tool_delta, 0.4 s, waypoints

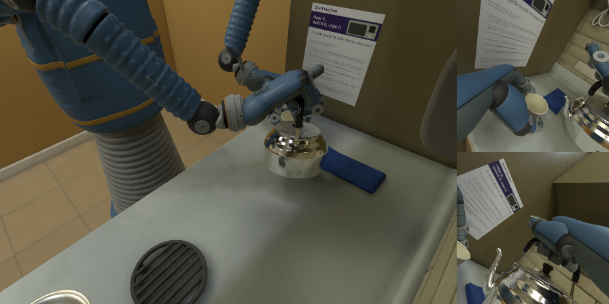R 229 379 556, 86 50 -12, 52 -83 23, 0, tips 90 159 124, 40 74 91, 9 70 86, -22 66 75. L 180 504 713, 20 59 -78, -97 0 -25, 56, tips 27 -31 198, 42 -113 200, 11 -113 200, -18 -65 104. Camera 563, -4 66 75, 100 6 0

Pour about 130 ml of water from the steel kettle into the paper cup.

R500501499502500499500t500500500i500502499m500502500r499502499 L501500500500500500497t500498500i500500500m500500499r500500500
